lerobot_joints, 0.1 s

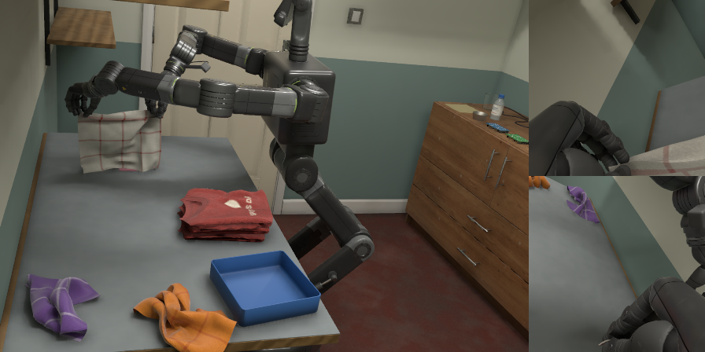R joints 102 34 -90 115 72 -52 39, 447 25 213, 10 14 -99, 61 77 17, 0, tips 15 42 126, 20 52 126, 4 51 126, -13 49 123, -28 49 109. L joints 101 25 -99 58 130 -40 -38, 674 57 213, 17 -26 -95, -53 79 -31, 0, tips 16 -42 122, 21 -57 124, 4 -57 124, -12 -54 121, -28 -56 109. Torso joints 276. Base. Camera 586 1742 784, -26 -88 -40, -96 23 13
{"right_j1.pos": 101.8, "right_j2.pos": 33.6, "right_j3.pos": -90.0, "right_j4.pos": 114.6, "right_j5.pos": 71.6, "right_j6.pos": -51.6, "right_j7.pos": 38.5, "right_grip.pos": 0, "right_thumb_x.pos": 15.0, "right_thumb_y.pos": 42.5, "right_thumb_z.pos": 125.6, "right_index_x.pos": 19.8, "right_index_y.pos": 52.1, "right_index_z.pos": 126.1, "right_middle_x.pos": 4.3, "right_middle_y.pos": 50.5, "right_middle_z.pos": 126.3, "right_ring_x.pos": -12.9, "right_ring_y.pos": 48.8, "right_ring_z.pos": 122.5, "right_little_x.pos": -28.2, "right_little_y.pos": 48.8, "right_little_z.pos": 109.4, "left_j1.pos": 100.8, "left_j2.pos": 24.9, "left_j3.pos": -99.3, "left_j4.pos": 58.0, "left_j5.pos": 129.6, "left_j6.pos": -40.0, "left_j7.pos": -38.4, "left_grip.pos": 0, "left_thumb_x.pos": 16.0, "left_thumb_y.pos": -41.9, "left_thumb_z.pos": 121.8, "left_index_x.pos": 20.5, "left_index_y.pos": -57.2, "left_index_z.pos": 124.3, "left_middle_x.pos": 4.1, "left_middle_y.pos": -56.9, "left_middle_z.pos": 124.1, "left_ring_x.pos": -12.1, "left_ring_y.pos": -53.6, "left_ring_z.pos": 121.2, "left_little_x.pos": -27.8, "left_little_y.pos": -55.8, "left_little_z.pos": 109.0, "t1.pos": 275.7, "forward.pos": 0.0, "left.pos": 0.0, "turn_left.pos": 0.0}

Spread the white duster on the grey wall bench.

{"right_j1.pos": 100.2, "right_j2.pos": 30.7, "right_j3.pos": -90.6, "right_j4.pos": 114.0, "right_j5.pos": 67.6, "right_j6.pos": -51.6, "right_j7.pos": 41.8, "right_grip.pos": 1, "right_thumb_x.pos": 17.2, "right_thumb_y.pos": 66.1, "right_thumb_z.pos": 116.1, "right_index_x.pos": 19.7, "right_index_y.pos": 37.5, "right_index_z.pos": 120.0, "right_middle_x.pos": 4.8, "right_middle_y.pos": 43.0, "right_middle_z.pos": 122.5, "right_ring_x.pos": -12.6, "right_ring_y.pos": 47.3, "right_ring_z.pos": 121.8, "right_little_x.pos": -27.9, "right_little_y.pos": 48.8, "right_little_z.pos": 109.3, "left_j1.pos": 99.4, "left_j2.pos": 26.3, "left_j3.pos": -98.8, "left_j4.pos": 57.8, "left_j5.pos": 129.4, "left_j6.pos": -41.2, "left_j7.pos": -39.9, "left_grip.pos": 0, "left_thumb_x.pos": 16.9, "left_thumb_y.pos": -52.7, "left_thumb_z.pos": 117.7, "left_index_x.pos": 20.2, "left_index_y.pos": -49.4, "left_index_z.pos": 121.5, "left_middle_x.pos": 4.2, "left_middle_y.pos": -54.4, "left_middle_z.pos": 123.0, "left_ring_x.pos": -12.1, "left_ring_y.pos": -53.5, "left_ring_z.pos": 121.2, "left_little_x.pos": -27.8, "left_little_y.pos": -54.8, "left_little_z.pos": 109.0, "t1.pos": 275.7, "forward.pos": 0.0, "left.pos": 0.2, "turn_left.pos": 0.0}
